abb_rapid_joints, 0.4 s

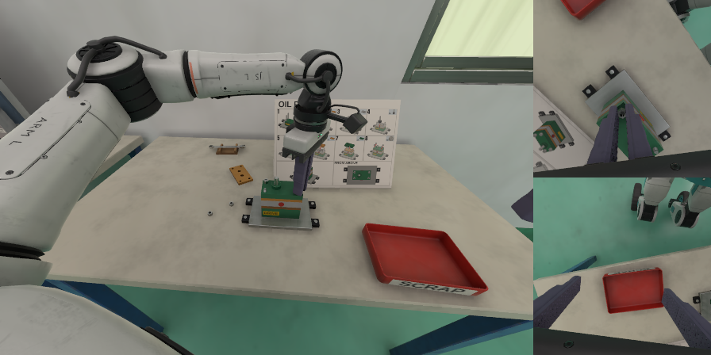R joints 145 47 -116 96 -52 103 -135, 401 -259 273, 0 1 -100, 0 100 1, 128. L joints 111 22 -101 83 -70 90 -42, 498 93 124, 0 0 -100, -98 19 0, 12. Torso joints 297. Base. Head 24 38. Camera 150 34 429, 72 32 -62, 40 -92 0
T_ROB_R: MoveAbsJ [145.5,46.8,-116.3,96.2,-52.1,102.8,-134.9], vmax, fine, tool0;
T_ROB_R: g_MoveTo 128.0;
T_ROB_L: MoveAbsJ [111.3,22.3,-100.7,83.0,-70.4,90.1,-42.4], vmax, fine, tool0;
T_ROB_L: g_MoveTo 11.8;
Set_torso [297.5];
Set_base [0.0,0.0,0.0];
Set_head [23.7,38.3];

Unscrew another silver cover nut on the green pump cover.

T_ROB_R: MoveAbsJ [145.5,46.8,-116.3,96.4,-52.1,102.7,-134.8], vmax, fine, tool0;
T_ROB_L: MoveAbsJ [115.2,21.9,-106.2,83.6,-66.3,86.7,10.3], vmax, fine, tool0;
T_ROB_L: g_MoveTo 0.0;
Set_base [-0.1,0.0,0.0];
Set_head [23.6,38.2];
